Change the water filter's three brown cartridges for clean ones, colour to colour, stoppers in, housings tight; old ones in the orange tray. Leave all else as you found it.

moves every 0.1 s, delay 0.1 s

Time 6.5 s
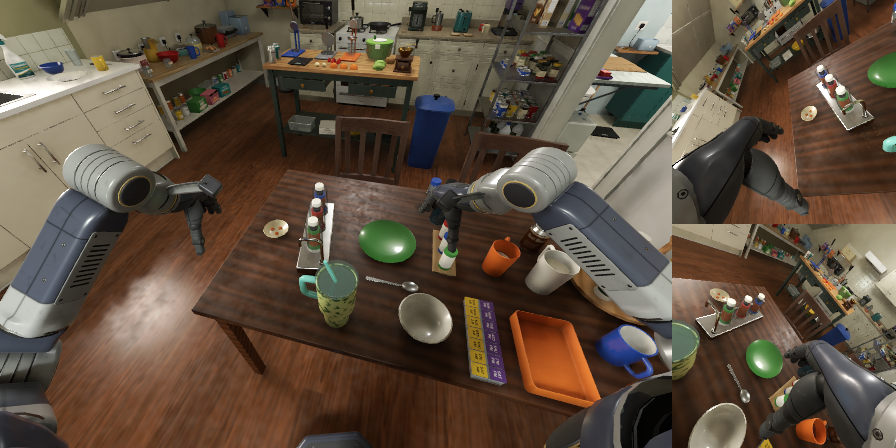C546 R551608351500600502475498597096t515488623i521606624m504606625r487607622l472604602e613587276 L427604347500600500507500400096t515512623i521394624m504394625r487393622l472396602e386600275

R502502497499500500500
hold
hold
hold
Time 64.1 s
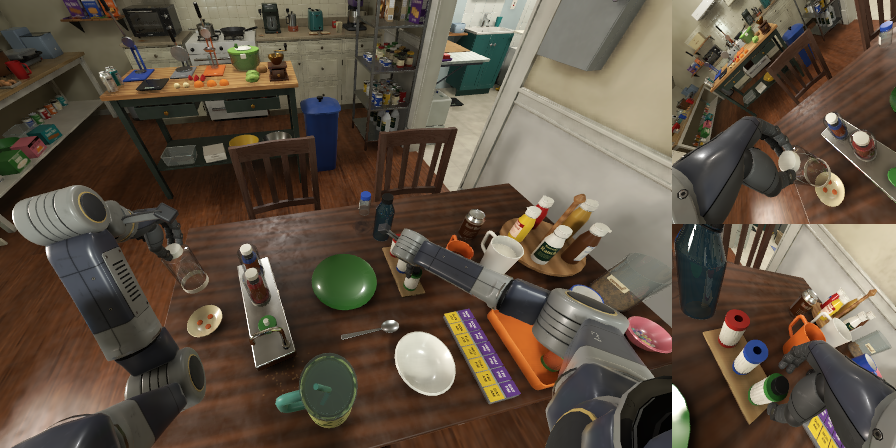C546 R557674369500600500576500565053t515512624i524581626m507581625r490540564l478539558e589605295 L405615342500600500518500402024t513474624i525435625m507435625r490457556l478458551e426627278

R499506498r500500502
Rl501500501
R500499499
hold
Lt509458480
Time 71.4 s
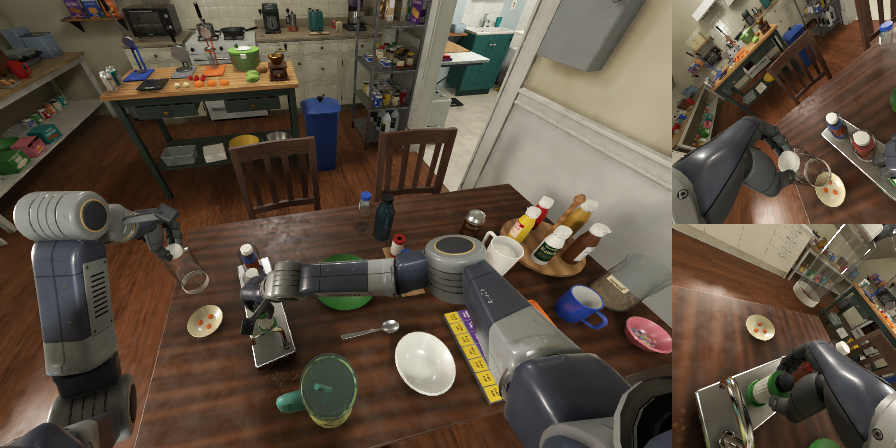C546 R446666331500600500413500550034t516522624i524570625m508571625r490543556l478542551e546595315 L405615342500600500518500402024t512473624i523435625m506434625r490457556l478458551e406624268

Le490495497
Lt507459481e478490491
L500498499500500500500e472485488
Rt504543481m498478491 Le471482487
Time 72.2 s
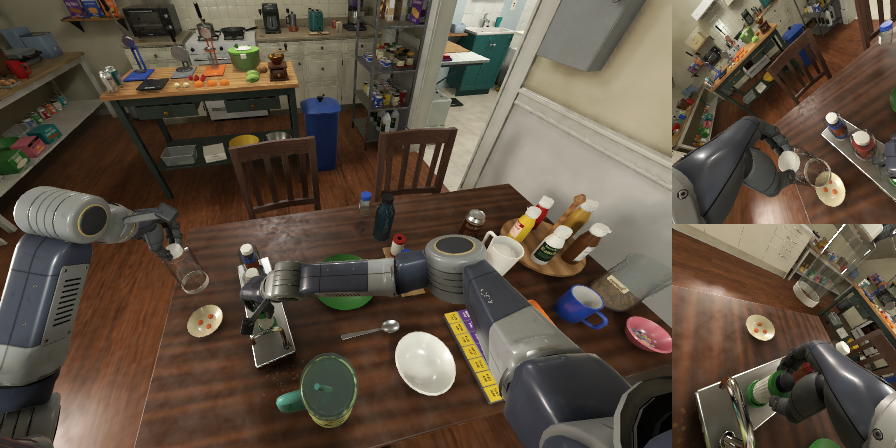C546 R446666331500600500413500550034t516522624i524570625m507571625r490543556l478542551e546595315 L405615342500600500517500402024t512473624i523435625m506434625r490457556l478458551e386610258

Le474468487
Le476465488
Le478462489
Lt508458481e480459490
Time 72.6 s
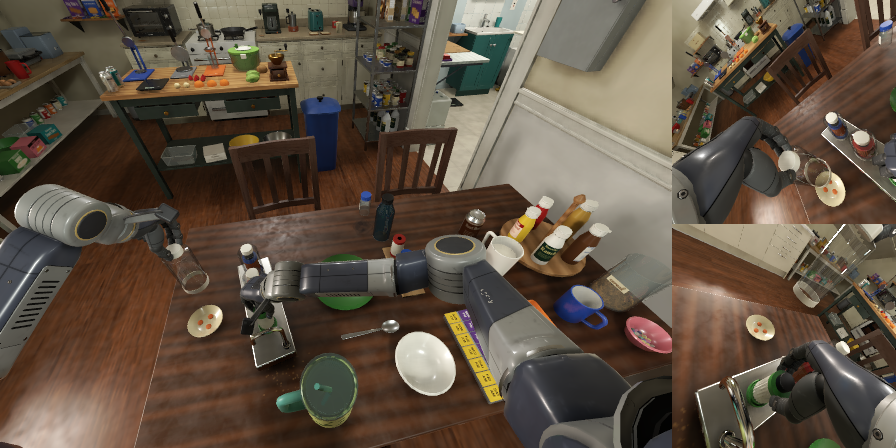C546 R446666331500600500413500550034t516522624i524570625m507571625r490543556l478542551e546595315 L405615342500600500518500402024t513473624i523435625m506434625r490457556l478458551e375595253

Le483457491
Le487456493
L501499499e492464496
Le496482497
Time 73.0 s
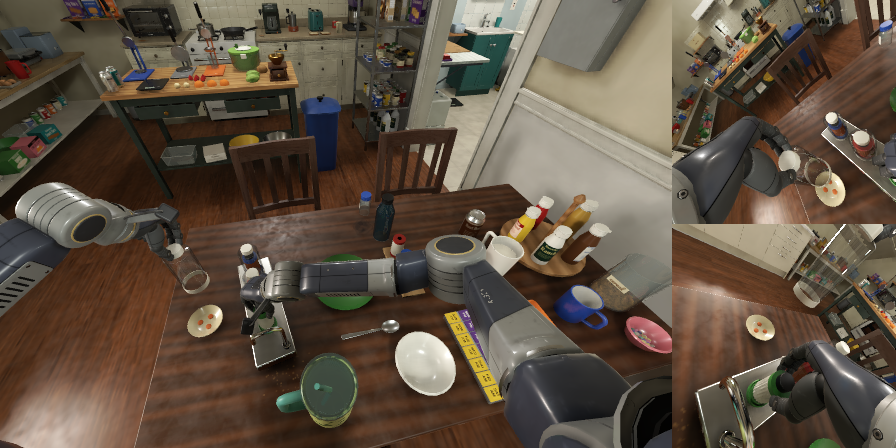C546 R446666331500600500413500550034t516522624i524570625m507571625r490543556l478542551e546595315 L405615342500600500518500402024t514474624i523435625m506435625r490457556l478458551e369576249

hold
hold
R501499499t503543482
hold
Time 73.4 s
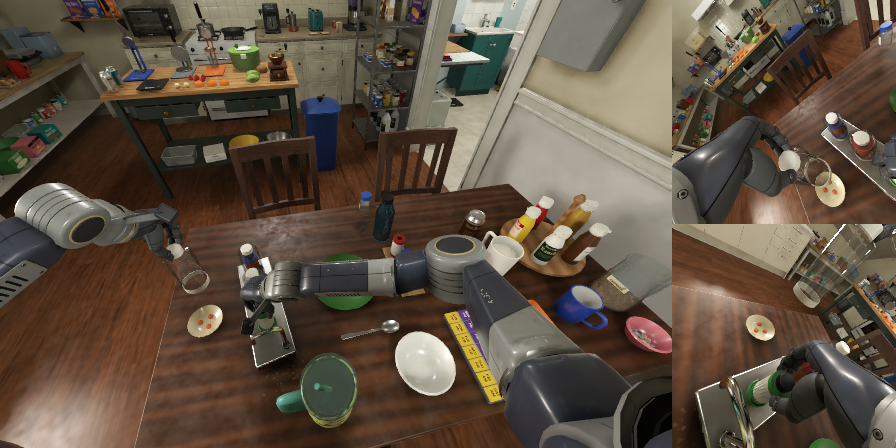C546 R446666331500600500413500550034t515522624i524570625m507571625r490543556l478542551e546595315 L405615342500600500517500402024t514474624i523435625m506435625r490457556l478458551e369575249

Lt508458480
hold
hold
R501500499500499500500t502523494i499488497m499488496
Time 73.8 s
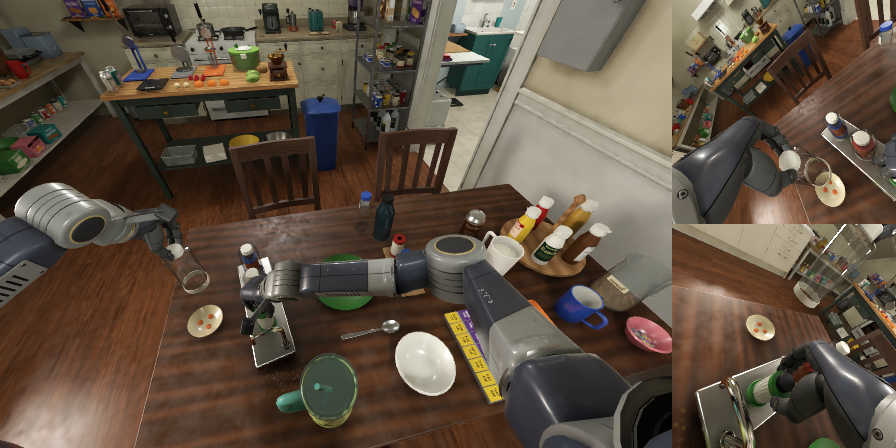C546 R446666331500600500413500550034t514522624i524570625m507571625r490543556l478542551e546595315 L405615342500600500517500402024t515474624i523434625m506435625r490457556l478458551e369575249

Rt501500500i500499500m500499500
R501501499t500499500i500502500m500501500
R501498499501501500500t500498500i499503500m500503500
R502486499t500498500i500504500m500504500
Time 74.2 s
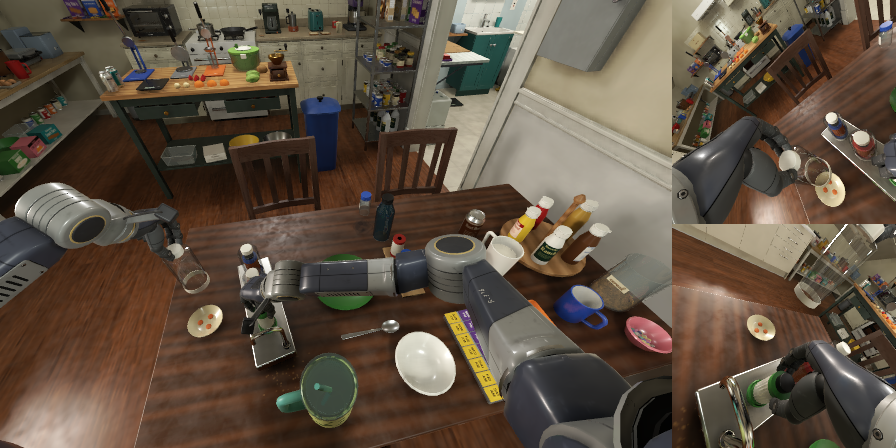C546 R446665331500600500413500550039t514519624i524573626m506573625r490543556l478542551e546595315 L405615342500600500517500402024t515474624i523434625m506435625r490457556l478458551e369575249

R504472501500501500500t500493500i500508500m500508500r500499502l500499501
R516467510500504500500t501491500i500510500m500510500r500498504l501497503e516483506
R529468518500507500500t501493500i500507500m500506500r500499503l500498505e526483505
R539470523500509500500t501498500m500502500r500499506e534485502
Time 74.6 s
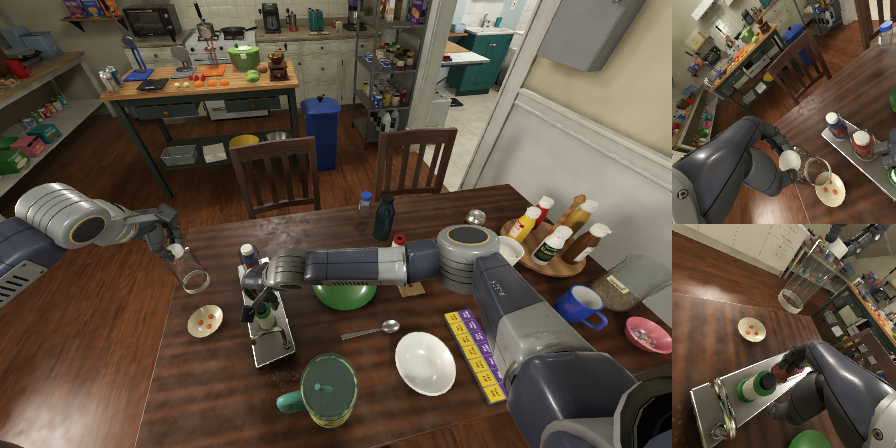C546 R453653336500600500416500555057t515511624i524582626m506583625r490541559l479539554e553589318 L405615342500600500517500402024t515474624i523434625m506435625r490457556l478458551e369575249

R543470526500510500500l500500502e536484500 L504498498500499500500
R544469528500510500500r500499505l501500502e535482498 L518498494500495500500
R545470528499510500500r500500502e535483495 L534499490500491500500
R546473528499510500500r500500502l500500502e532485493 L549500486500487500500
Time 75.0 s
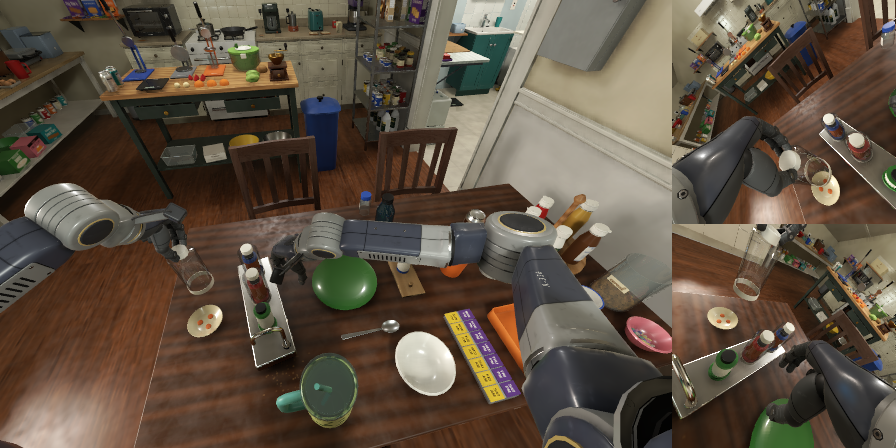C546 R472639348500600500426500567057t515511624i524583626m506583625r490540565l479539557e569582316 L413615340500600500525500403024t515474624i523434625m506435625r490457556l478458551e369575253

R547476529500510500500l500500502e531487491 L558502484500484500500
R547478530500510500500e529488490 L561506483500482501500
R545479529500510500500l500500502e525489490 L558512484500482500500
R537483523500508499500e518491492 L543521488500482500500
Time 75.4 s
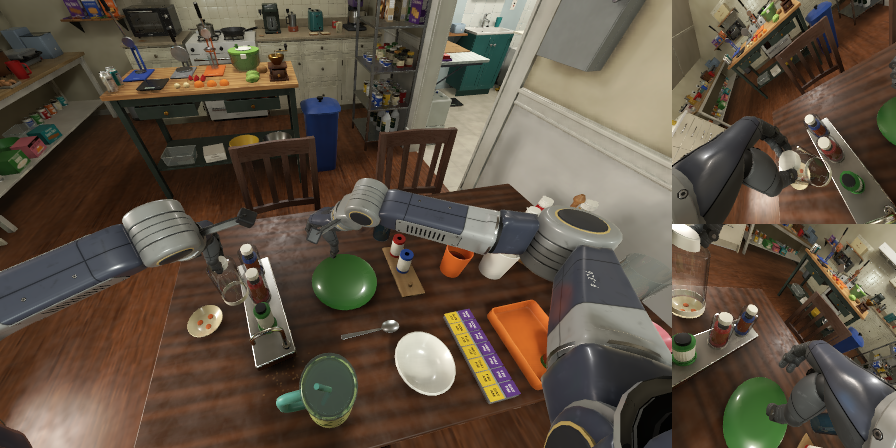C546 R491629362499600500437500578057t515511624i524583626m506583625r490540566l479539559e582576312 L438618333500600500548500412024t515474624i523434625m506435625r490457556l478458551e379575278

R527487516500506499500e512493494 L527530491499481500500e530509539
R513493507 L512536494499481500500e523505526
R503497501 L503540497500480500500e517502519
L500541499500480499500e517511514
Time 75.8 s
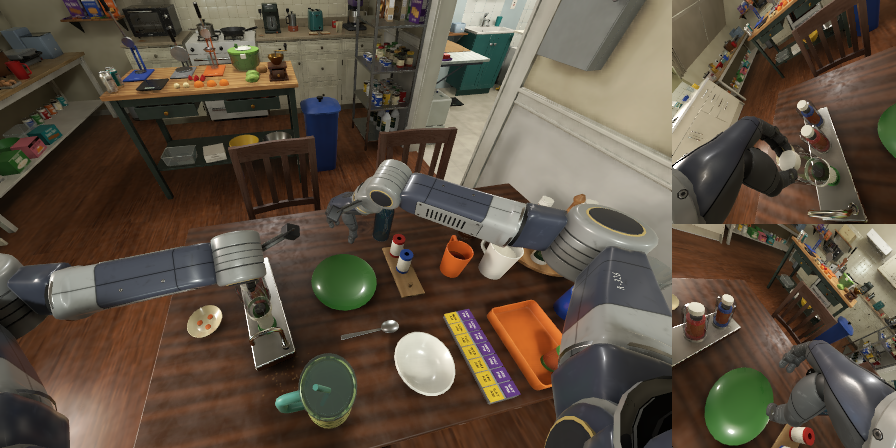C546 R499626366500600500441500581057t515511624i524583626m506583625r490540566l478539560e585574310 L445634331499600500572500430024t515474624i523434625m506435625r490457556l478458551e390578291

L500540499500481499500e517522509
L500533498500485500500e512522504
L501524498500490500500e511516503
L501517499500495500500
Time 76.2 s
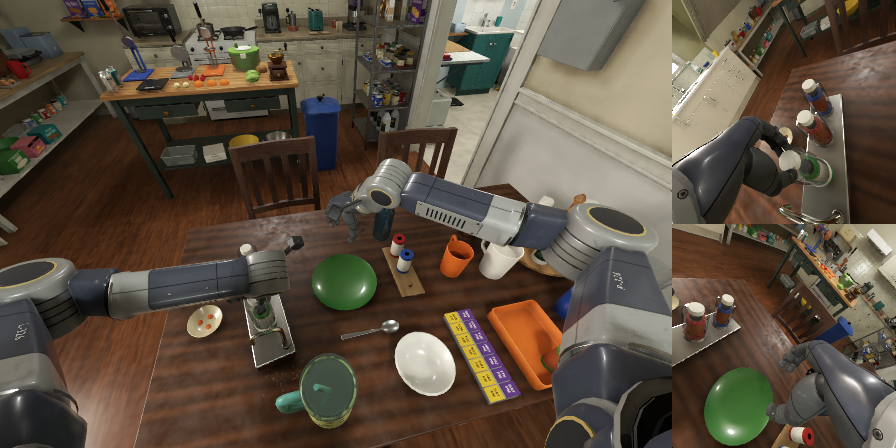C546 R499626366500600500441500581057t515511624i524583626m506583625r490540566l478539560e585574310 L445649330500600499586500449024t515474624i523434625m506435625r490457556l478458551e395586294

L501512500t505458480
L501506500
hold
L500500498500500500500
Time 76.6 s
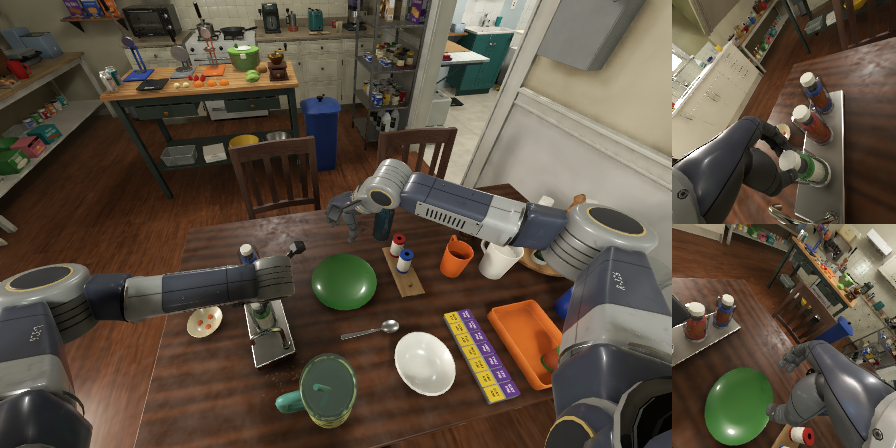C546 R499626366500600500441500581057t515511624i524583626m506583625r490540566l478539560e585574310 L445652331500600500586500450024t516474624i523434625m506435625r490457556l478458551e396588294

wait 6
Le500509496
Le500525488
R499499498 Le502534483
Le505536481
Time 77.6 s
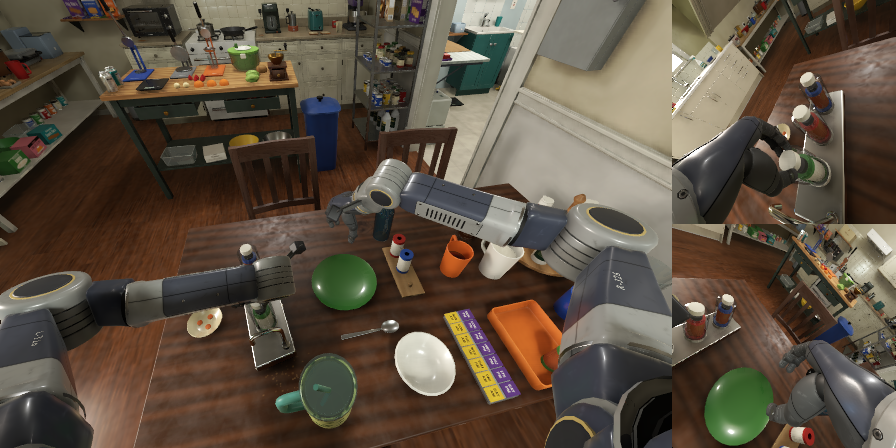C546 R499626366500600500441500581057t515511624i524583626m506583625r490540566l478539560e585574310 L445652331500600500586500450024t516474624i523434625m506435625r490457556l478458551e397597289

Lt503458480m499519491e508536480
Le510535479
Le513533479
L500500498e515531480
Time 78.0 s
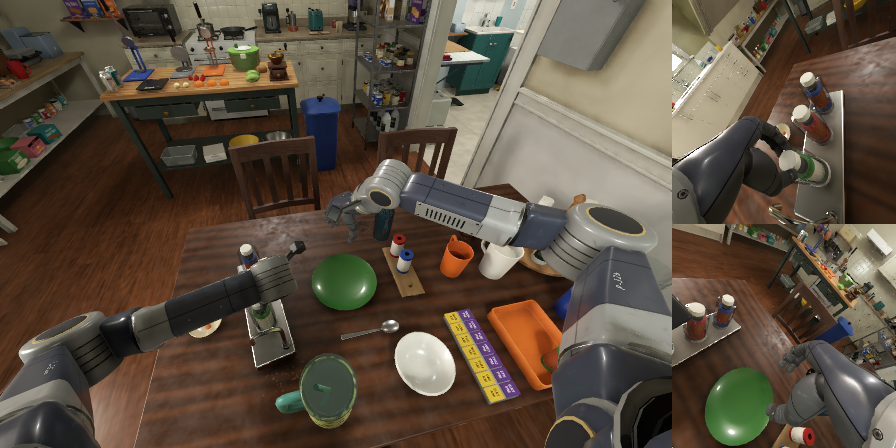C546 R498626366500600500441500581057t515511624i524583626m506583625r490540566l478539560e585574310 L445652331500600500586500450024t515474624i523434625m506435625r490457556l478458551e401612281

Le517529480
L500500498500503500500e512522482
L501500498500522500500e489505480
L501500499500545500500
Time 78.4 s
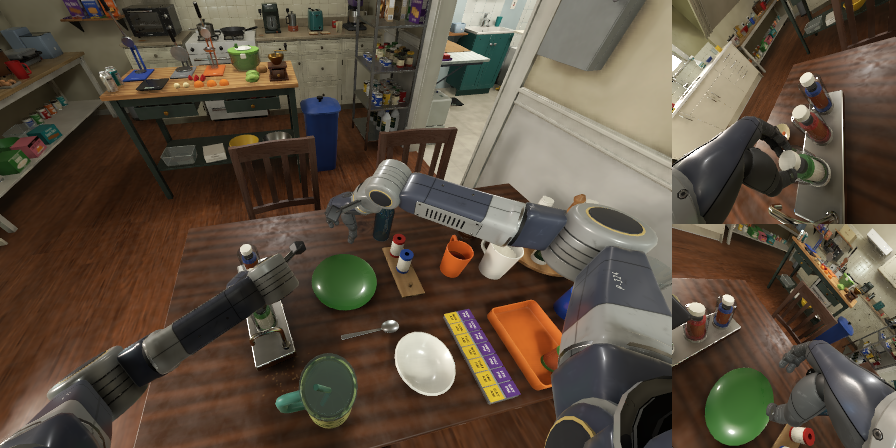C546 R498626366500600500441500581057t515511624i524583626m506583625r490540566l478539560e585574310 L445652331500600500583500445024t515474624i523434625m506435625r490457556l478458551e403620272

L501500499500556499500e450476468
L501500498500558499500e448465468
L501501498500559500500
R501500500 L502501497500558500500e459446482
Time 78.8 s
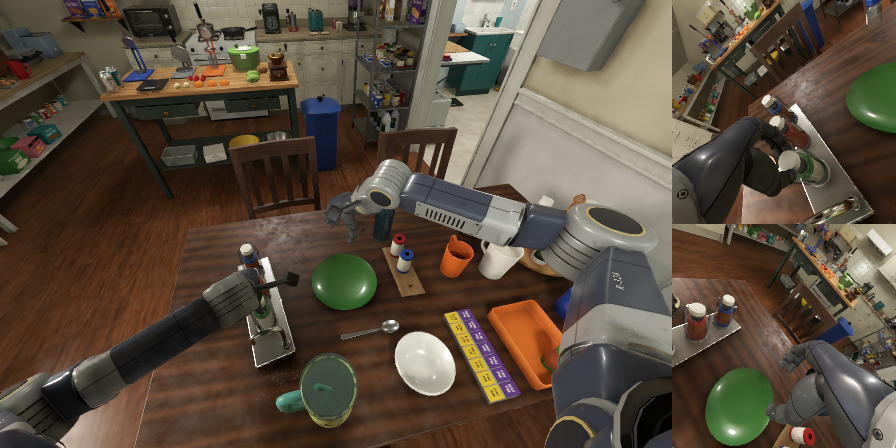C546 R499626366500600500441500581057t515511624i524583626m506583625r490540566l478539560e585574311 L446652332499600500515500401024t514474624i523434625m506435625r490457556l478458551e383606259

L501501497500548499500
L501501497499538499500
L501501497499534499500
L501500498499533500500
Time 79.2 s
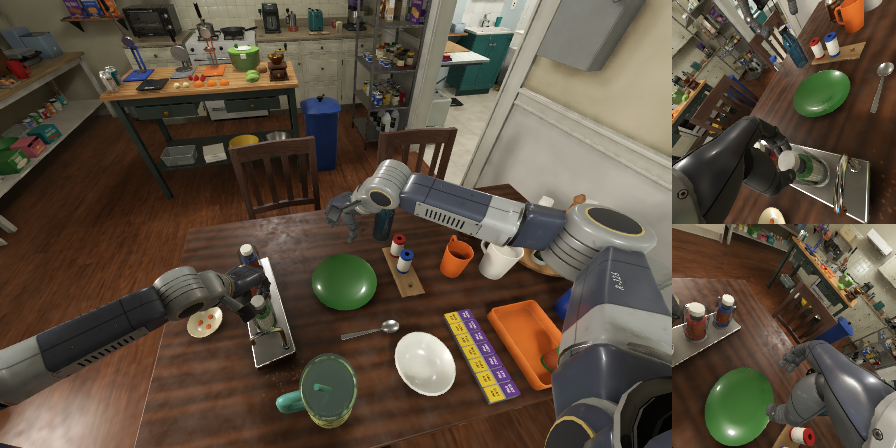C546 R499626366500600500441500581057t515511624i524583626m506583625r490540566l478539560e585574310 L446653331500600500448500414024t512473624i523434625m506434625r490457556l478458551e373583260

L500500498500530500500
L500500499500529500500t508459481m499521491
L500500499500529500500e505508509
L500500499500533500500
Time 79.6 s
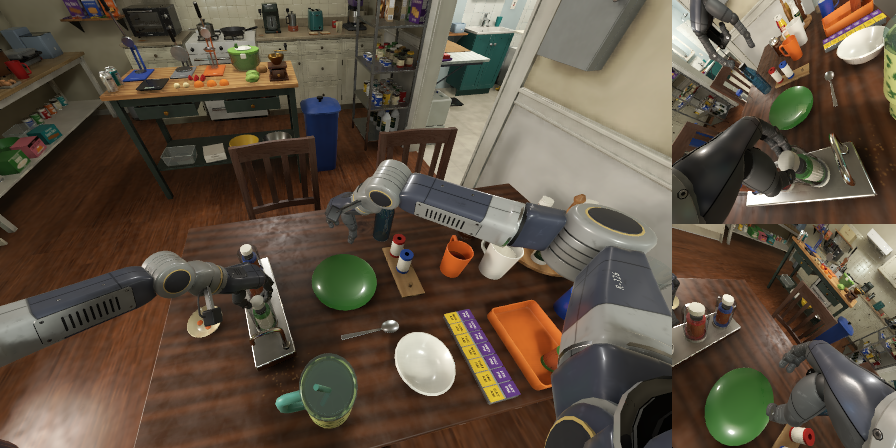C546 R499626366500600500441500581057t515511624i524583626m506583625r490540566l478539560e585574310 L446653331500600500416500446024t513473624i522434625m505435625r490457556l478458551e373577265

L500500499500540500500e512518519
L500500499500545500500
L501500499500551501500e523507539
L501500498500556501500
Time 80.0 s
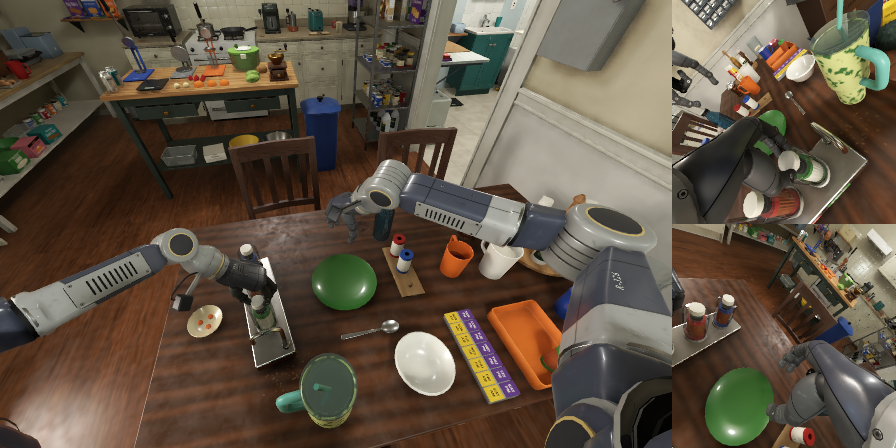C546 R499626366500600500441500581057t515511624i524583626m506583625r490540566l478539560e585574310 L446653331500600500400500505024t514474624i522434625m504435625r490457556l478458551e380583277

L501500498500558500500e535496547
L501500499500558500500
L501500498500558501500e542490542
L501500498500555501500
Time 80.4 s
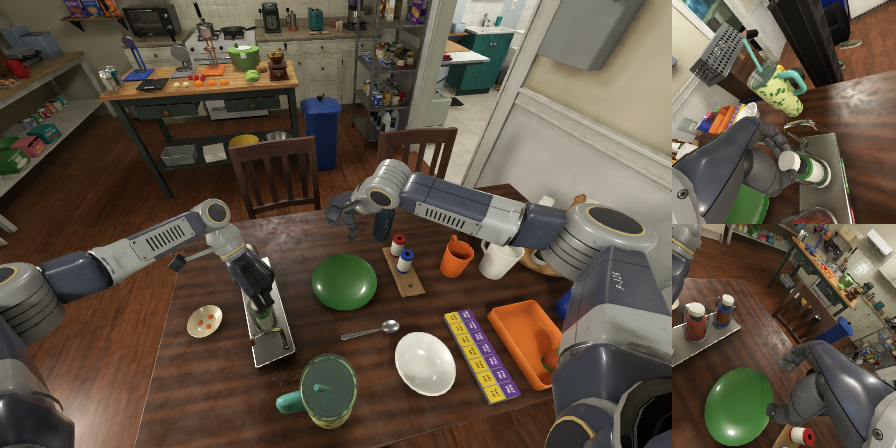C546 R499626366500600500441500581057t515511624i524583626m506583625r490540566l478539560e585574310 L446653331501600500440501580024t515474624i522434625m504436625r490457556l478458551e396580295

L500500499500536501500
L500500499500514500500
Lt502458480i498524490m501518491
hold
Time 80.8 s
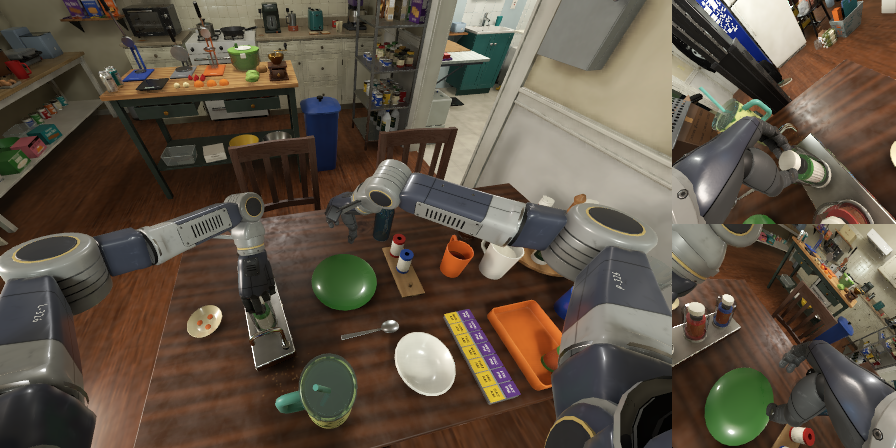C546 R498626366500600500441500581057t515511624i524583626m506583625r490540566l478539560e585574310 L446653331501600499480501598024t516474624i522434625m504436625r490457556l478458551e401579300

Lt501465486i499519493m501515493
L501499499501499501500t500486497i500508498m501506498
L501498498t501501500i500499500m500499500e501495502
L500498499500499500500t501502500i499498500m499498500
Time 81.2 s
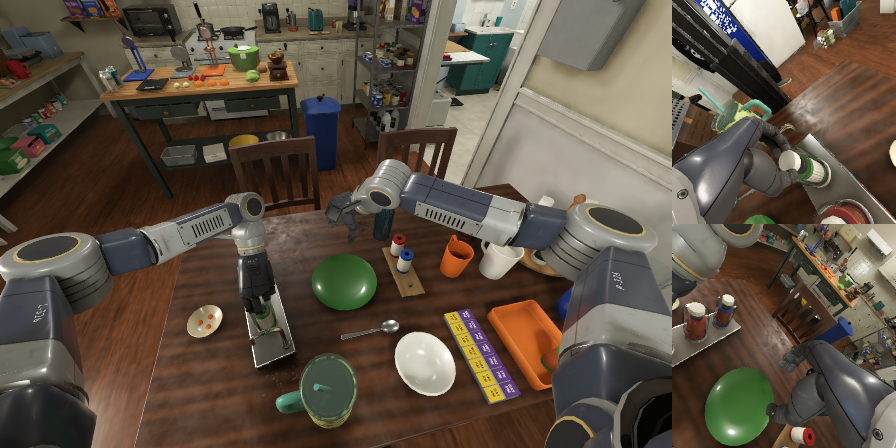C546 R499626366500600500441500581057t515511624i524583626m506583625r490540566l478539560e585574310 L446653331500600500479500598025t516475625i522434625m504436625r490457556l478458551e401578300

L500498499500496500500t500502500i499497500m499497500
L500499499500477500500t500503500i500496500m500496500
L500500499500455500500t500509499i501490500m501490500r500501502l500501501e471509475
L499500498500444500500t499507499i501492500m502491500r500502506l501502505
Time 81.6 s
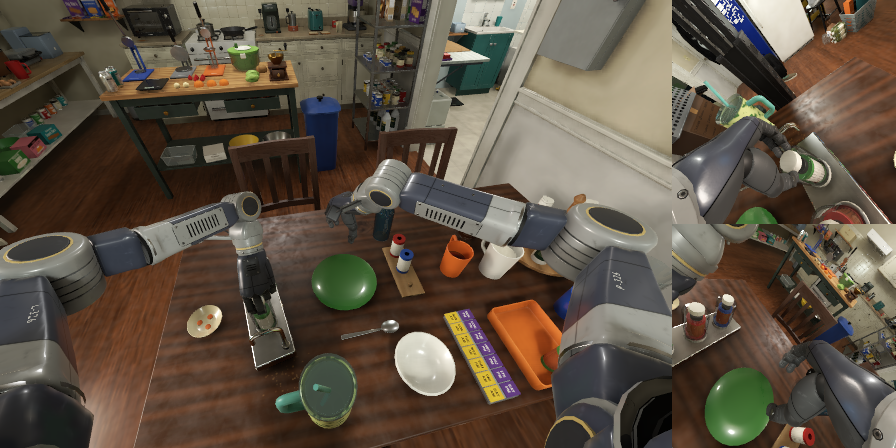C546 R498626366500600500441500581057t515511624i524583626m506583625r490540566l478539560e585574310 L446652331500600500455500589033t516479625i522429626m504432625r490457556l478458551e394580295

L499499498500443500500t499504500i501496500m502494500r500501505l500501504e462508459
L499499499501443500500t499500500i501500500r500501503l500501503
L500499499501443500500r500500502l501502503e468502454
L501499499501446499500t500499500r500500502
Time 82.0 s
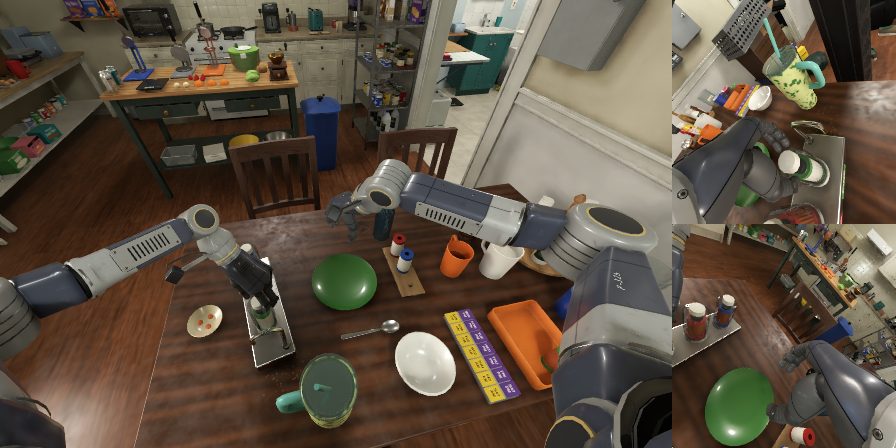C546 R499626366500600500441500581057t515511624i524583626m506583625r490540566l478539560e585574310 L446652331499600500403499523045t515484624i523423626m506424625r490459561l478460555e380582276

L501499499500450499500t500499500r500500502l501501503e481489468
L501499499500457500500r500500502e487475483
L500499499501467500500r500500502e493467496
L501500499501473500500r500500502l500499501
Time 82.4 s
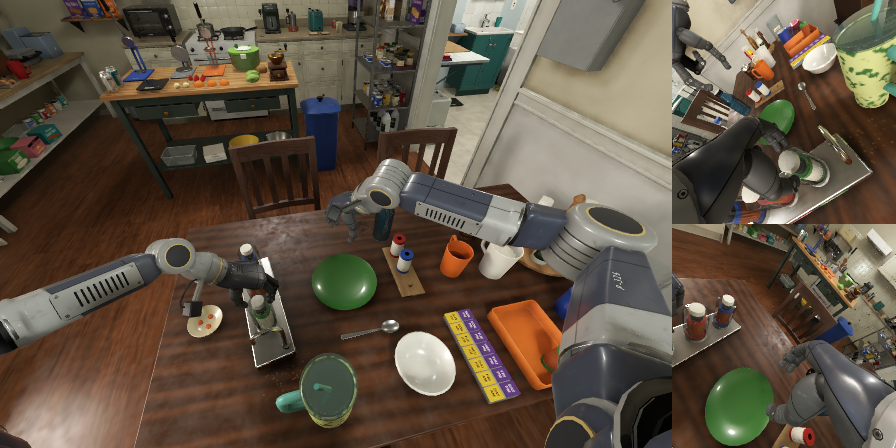C546 R499626366500600500441500581057t515511624i524583626m506583625r490540566l478539560e585574311 L446652331499600500411499454045t515483624i523424626m506424625r490459564l479462559e373573267

L501500499500475500500e499483502
L502499498500475499500r500501501e498509493
L501499498500473499500e497529485
L500499499500471500500
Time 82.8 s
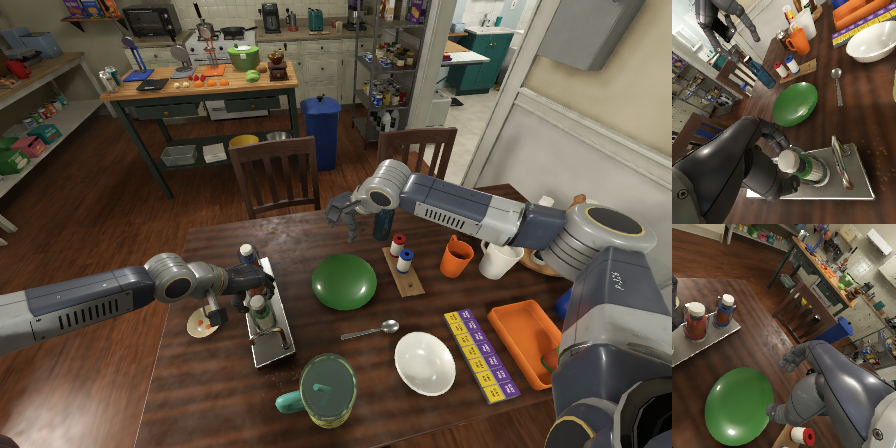C546 R498626366500600500441500581057t515511624i524583626m506583625r490540566l478539560e585574310 L446652330500600500435500424044t515483624i523424626m506424625r490460566l479461559e372574264

L500499500500469501500
L501499501500466501500
L501500501500457501500
L500500501501447501500e533555515
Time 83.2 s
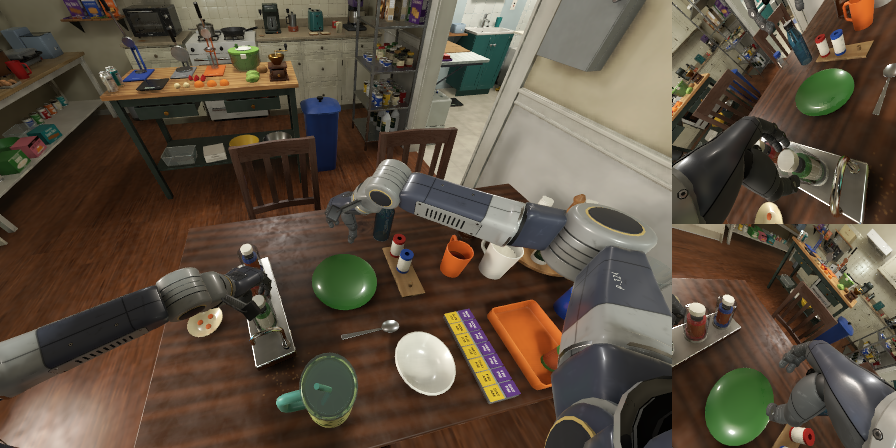C546 R499626367500600500441500581057t515511624i524583626m506583625r490540566l478539560e585574311 L446652331500600499480499402044t515483624i523424626m506424625r490460566l479461559e378596261

L500499500501443501500
L500500499500442501500e547536537
L501501499499442501500e549526539
L501500499500448501500
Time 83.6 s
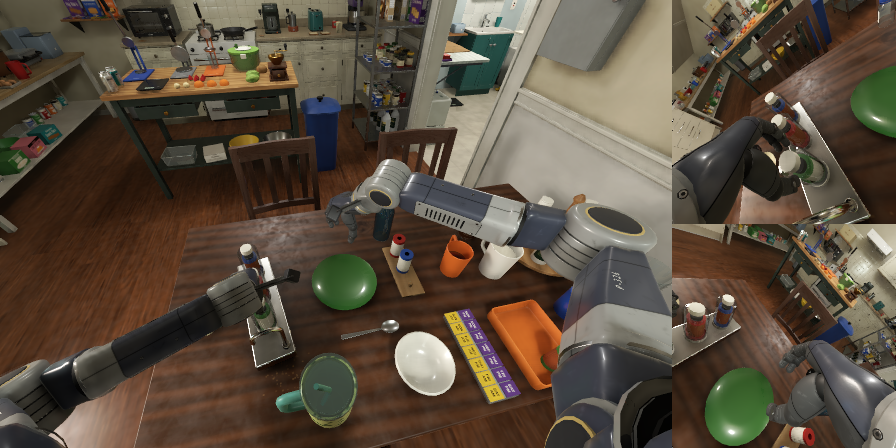C546 R499626367500600500441500581057t515511624i524583626m506583625r490540566l478539560e585574311 L446652331501600500561500421044t515483624i523424626m506424625r490460566l479461559e397614274

L501500497499469501500
hold
L500500498
hold
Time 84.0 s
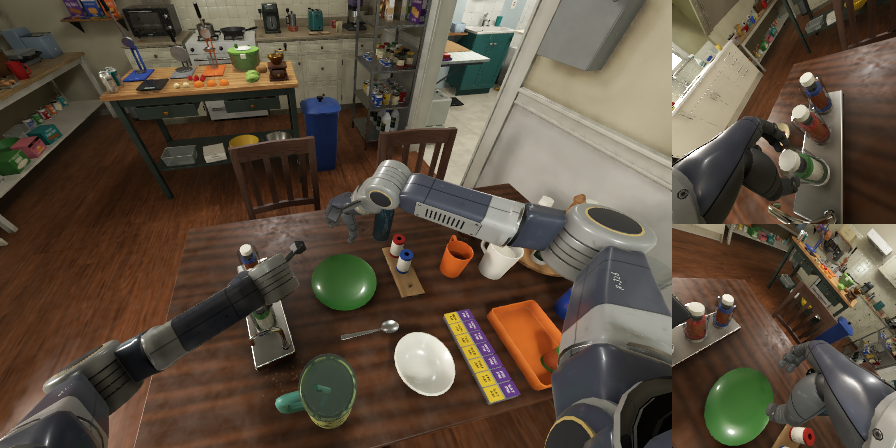C546 R498626366500600500441500581057t515511624i524583626m506583625r490540566l478539560e585574310 L446652331500600500587500450044t515483624i523424626m506424625r490460566l479461559e404617277

hold
hold
L500500500
L499500501
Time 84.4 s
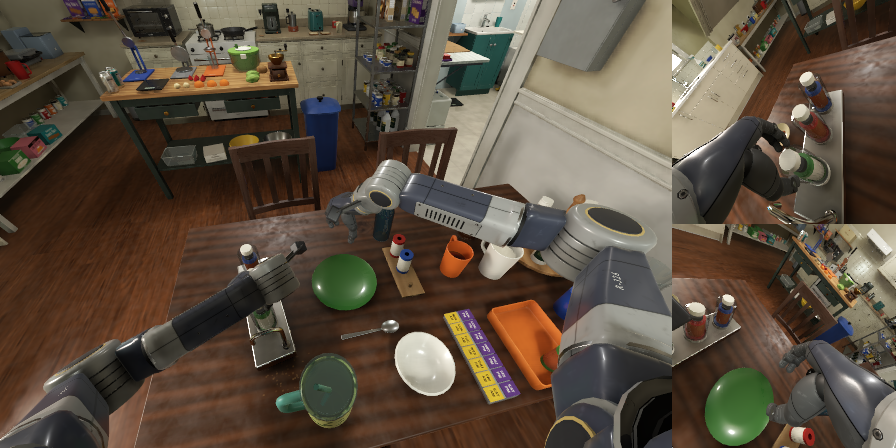C546 R498626366500600500441500581057t515511624i524583626m506583625r490540566l478539560e585574310 L446653331500600500586500450044t515483624i523424626m506424625r490460566l479461559e404617277

L499500500
hold
hold
Lt500495500i500505500m500505500
L500500499501501500500t500488500i500512500m500512500
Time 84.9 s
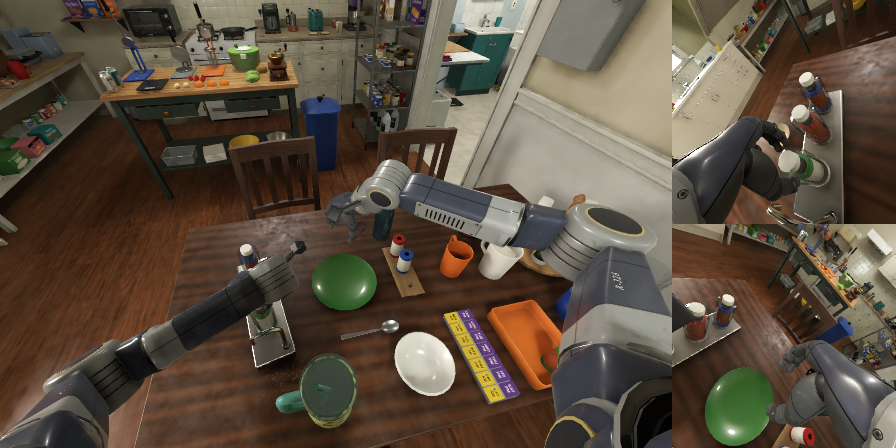C546 R499626366500600500441500581057t515511624i524583626m506583625r490540566l478539560e585574310 L446653331500600500586500450044t515483624i523424626m506424625r490460566l479461559e404617278

L500500499501502500500i500512500m501512500
L500499499500506500500t500489500i500511500m500511500
L500499499500525500500t500500499i500502499m500501499e476488492
L501500499500546500500t501483495i499508497m500508496r500500499l500500499
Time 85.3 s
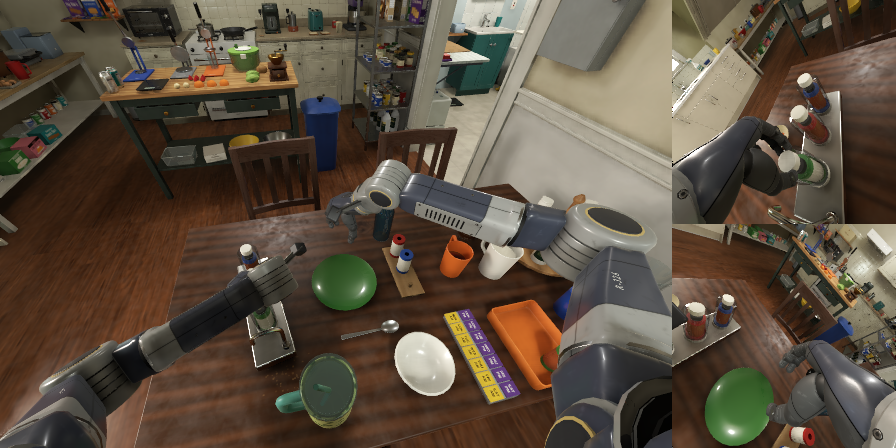C546 R498626366500600500441500581057t515511624i524583626m506583625r490540566l478539560e585574310 L446653332500600500581500441027t515476625i524434626m506434627r490460566l479461559e399615275

L500500499500556500500t503467487i498515494m500515492r500500497l500500497e450468470
L500500499500558500500t504457480i497521492m499520490l501500497
L501500499500557500500r500500497e456451473
L501500498500555499500t504458480i497522492m499521491r500500497l501499498
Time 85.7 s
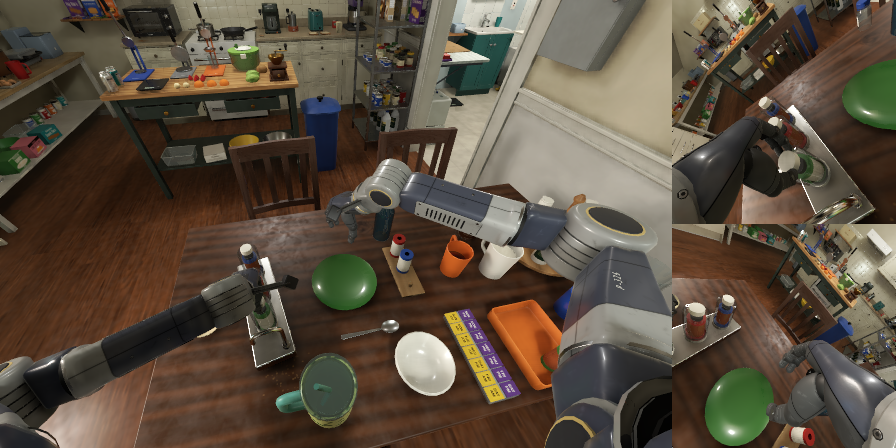C546 R499626366500600500441500581057t515511624i524583626m506583625r490540566l478539560e585574311 L446653332499600500510500401024t516473624i524435625m506434625r490460563l479461557e379598263

L500499499500544499500l500500498
L500499499500532499500m500521490r500500497l500500498e489451509
L500500499500527499500r500500497l500500498
L501500499500526500500
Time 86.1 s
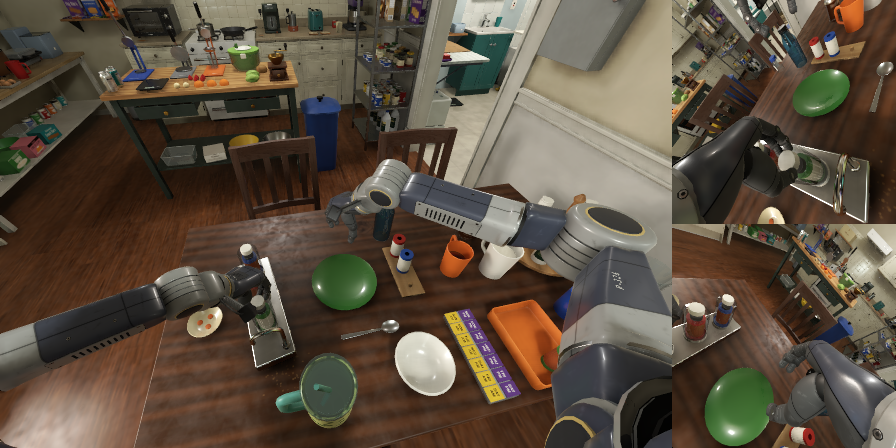C546 R499626366500600500441500581057t515511624i524583626m506583625r490540566l478539560e585574310 L446653331500600500450500413023t516473624i525435625m505434625r491460560l479461554e372575264

L500499499500525500500m500522490r499499498l500499498e506458523
L500499500500522500500
L500499501500521501500e501513501
L501499500500522500500t503460481i495523491r500499499l500499499e498536491
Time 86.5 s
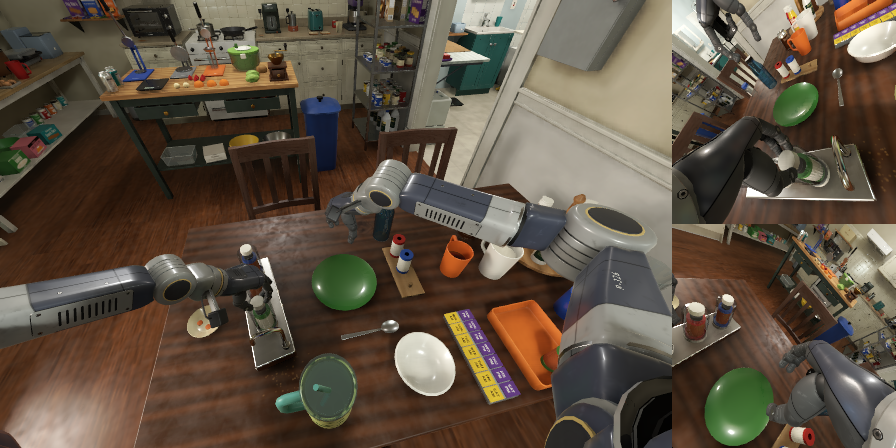C546 R498626366500600500441500581057t515511624i524583626m506583625r490540566l478539560e585574310 L445653331500600500423500436023t517473624i525435625m505434625r490459558l479460552e373567269

L500499500499522500500e502543493
L501499500499527500500t502461482i496522492m500521491r500499499l500499499e507543499
L500500500500539500500t501468487i498519494m501517493r500499499l500499499
L500500500500549500500t501465485i498520493m501518492
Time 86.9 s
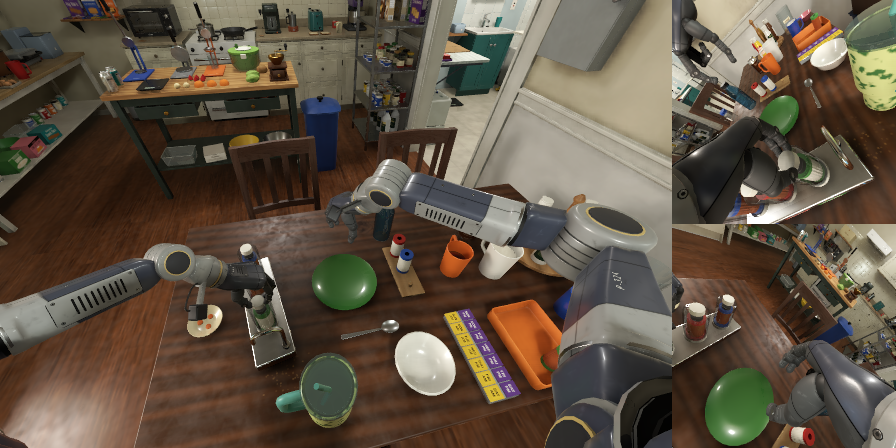C546 R499626366500600500441500581057t515511624i524583626m506583625r490540566l478539560e585574311 L446653331500600500404500471024t517473624i523434626m504434625r490459557l478458551e376584268

L500500500500555501500t502461482i498523491m501520490r500498499e526505544
L501500500500557501500t502459481i497524491m500521490
L501500500500558500500i497523491e537492550
L501500499500558500500e540485548
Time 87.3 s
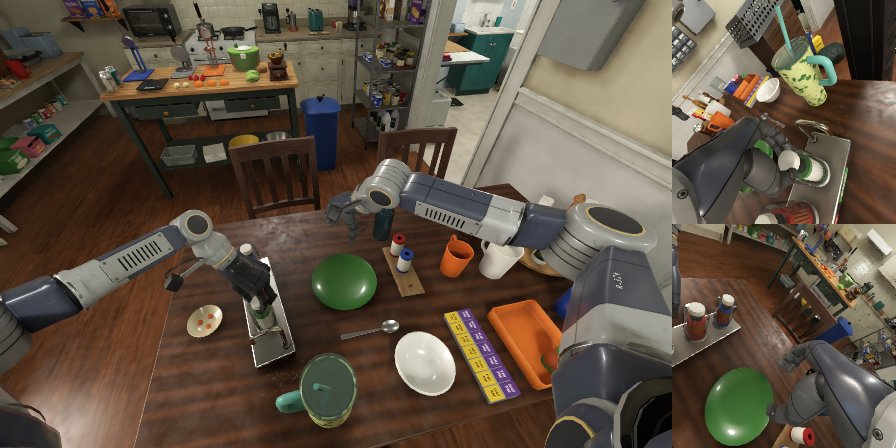C546 R499626366500600500441500581057t515511624i524583626m506583625r490540566l478539560e585574310 L446653331500600500414500551024t517473624i524435625m506434625r490457556l478458551e388584287

L501500499500558501500e542484543
L501499500500553501500
L501499500500531501500
L501499499500510501500
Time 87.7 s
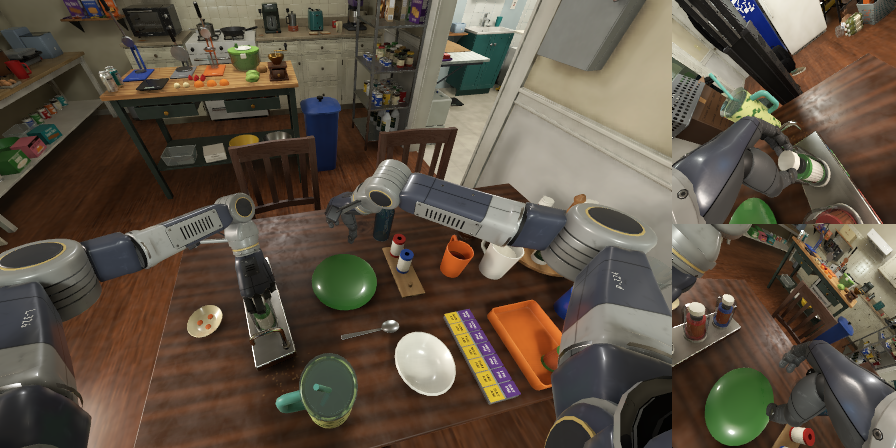C546 R498626366500600500441500581057t515511624i524583626m506583625r490540566l478539560e585574310 L446653331500600500476500597024t516473624i525435625m507434625r490457556l478458551e401579300

hold
hold
hold
hold
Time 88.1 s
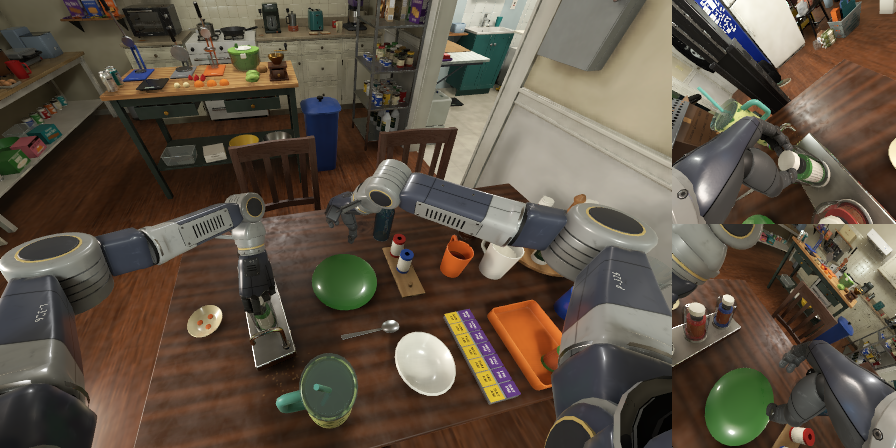C546 R499626366500600500441500581057t515511624i524583626m506583625r490540566l478539560e585574310 L446653331500600499479500598024t516473624i525435625m507434625r490457556l478458551e402579300

hold
L501498498
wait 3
Lt502469488i497516494m499516493
L501498499500499500500t500491498i499505499m500505499
L501498499500498500500t500501500i500499500m500499500
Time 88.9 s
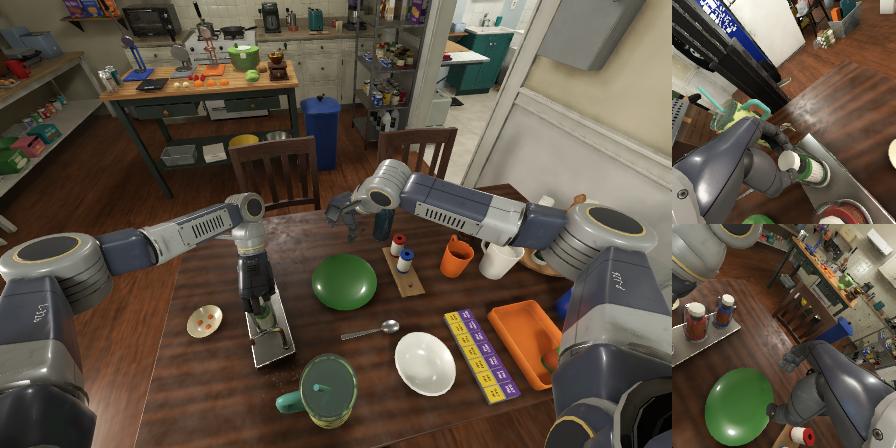C546 R499626366500600500441500581057t515511624i524583626m506583625r490540566l478539560e585574310 L446653331500600500479500598024t516474624i525435625m507434625r490457556l478458551e402579300

L501498499501494500500t500502500i500498500m500498500e498498499
L501499499501475500500t500502500i500497500m500497500
L501499499500454500500t500504500i500496500m500496500e471507476
L499500498500444500500t500509500i499490500m500492500r500501502l500501501
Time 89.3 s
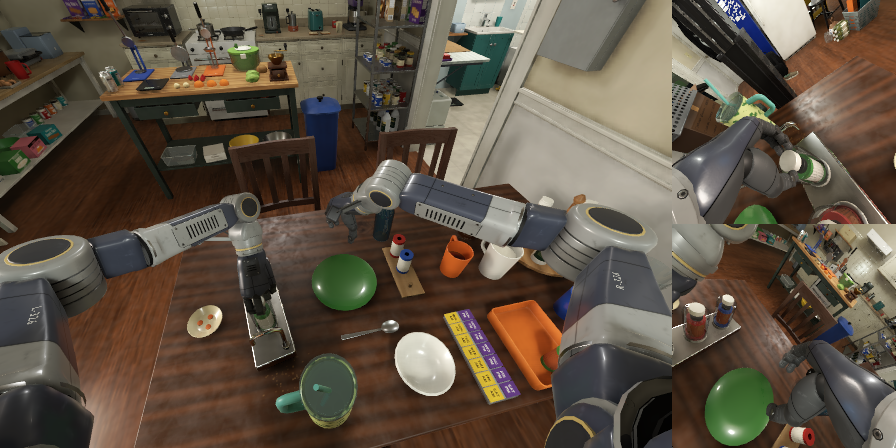C546 R498626366500600500441500581057t515511624i524583626m506583625r490540566l478539560e585574310 L446653331500600500453500588031t516477624i525432626m507431626r490457556l478458551e394581295

L498499498500443500500t500506500i499492500r500502506l501502505e462509458
L499499499501443500500r500502504l501503505e466505457
L500500499501443500500r500502506l501502506e469501455
L501500498500446499500t500499500i499500500r500501505
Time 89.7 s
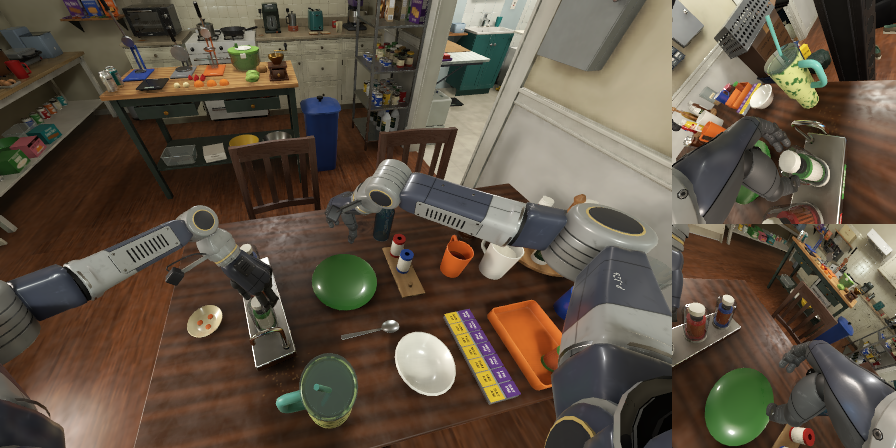C546 R499626366500600500441500581057t515511624i524583626m506583625r490540566l478539560e586574310 L446653331499600500402499521045t515484624i524423626m507424626r490459560l479461555e379583276

L501499499500451499500r500501505l500500503e481489468
L501499499501458500500r500500502e488474485
L500499499501467500500r500500501l500500501e493469496
L501500499500473500500
